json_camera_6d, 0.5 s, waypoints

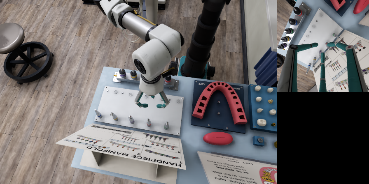R 56 41 758, 9 44 89, -8 90 -43, 40, tips 0 -27 199, 23 13 200, -22 13 199. Base. Camera 868, -8 -45 -89
{"arm": {"position": [0.056, 0.041, 0.758], "rotation": [0.993, 0.035, -0.114, -0.081, 0.898, -0.432], "gripper": 0.040, "thumb": [0.000, -0.027, 0.199], "index": [0.023, 0.013, 0.200], "middle": [-0.022, 0.013, 0.199]}, "base": [0.000, 0.000, 0.000]}

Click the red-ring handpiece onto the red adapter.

{"arm": {"position": [0.044, 0.123, 0.835], "rotation": [0.983, 0.115, -0.142, -0.166, 0.885, -0.434], "gripper": 0.040, "thumb": [0.000, -0.026, 0.199], "index": [0.022, 0.013, 0.199], "middle": [-0.023, 0.013, 0.199]}, "base": [0.000, 0.000, 0.000]}
